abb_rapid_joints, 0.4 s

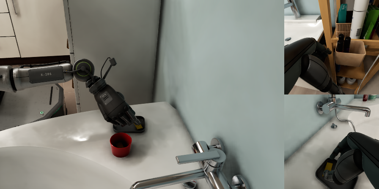R joints 0 39 94 0 -58 107, 598 -629 48, 61 10 -78, 17 -99 0, 21, tips 18 29 148, 18 83 149, 7 52 88, -12 48 78, -26 47 71. L joints 18 69 100 24 -112 124, 552 760 340, 42 22 -88, 46 -89 0, 114, tips 18 13 147, 25 -124 148, 5 -124 149, -15 -125 145, -33 -123 122. Torso joints 561. Camera 444 -1317 670, 20 78 -59, 98 -21 5
T_ROB_R: MoveAbsJ [0.1,38.9,93.6,-0.3,-57.5,106.8], vmax, fine, tool0;
T_ROB_R: g_MoveTo 20.9;
T_ROB_R: Set_thumb [17.8,28.5,148.1];
T_ROB_R: Set_index [17.8,82.8,149.3];
T_ROB_R: Set_middle [7.3,51.6,88.3];
T_ROB_R: Set_ring [-11.8,47.5,78.4];
T_ROB_R: Set_little [-25.6,46.8,70.5];
T_ROB_L: MoveAbsJ [18.3,68.6,100.1,23.9,-112.1,124.2], vmax, fine, tool0;
T_ROB_L: g_MoveTo 114.2;
T_ROB_L: Set_thumb [17.9,12.6,147.0];
T_ROB_L: Set_index [25.1,-124.1,148.4];
T_ROB_L: Set_middle [4.7,-124.5,149.1];
T_ROB_L: Set_ring [-14.9,-125.2,144.7];
T_ROB_L: Set_little [-33.4,-123.0,122.4];
Set_torso [561.3];

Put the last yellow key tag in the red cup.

T_ROB_R: MoveAbsJ [1.7,36.4,88.8,-2.4,-54.1,106.3], vmax, fine, tool0;
T_ROB_R: g_MoveTo 21.0;
T_ROB_R: Set_thumb [18.1,29.1,148.1];
T_ROB_R: Set_index [17.4,82.5,149.2];
T_ROB_R: Set_middle [7.2,51.6,88.5];
T_ROB_R: Set_ring [-11.8,47.6,78.5];
T_ROB_R: Set_little [-25.4,46.8,70.6];
T_ROB_L: MoveAbsJ [18.3,68.6,100.1,23.8,-112.1,124.2], vmax, fine, tool0;
